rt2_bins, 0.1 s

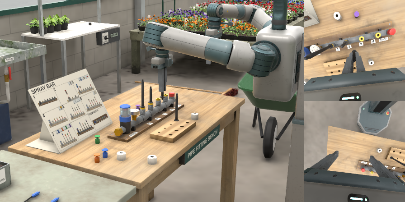R 441 -282 268, 0 0 -100, 0 100 0, 128. L 595 28 164, -1 0 -100, -13 -99 0, 11. Base. Camera -354 2110 842, 41 -86 -31, -90 -44 0

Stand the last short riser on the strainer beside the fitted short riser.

0 128 128 128 128 128 128 0 135 120 127 128 128 128 255 128 128 128
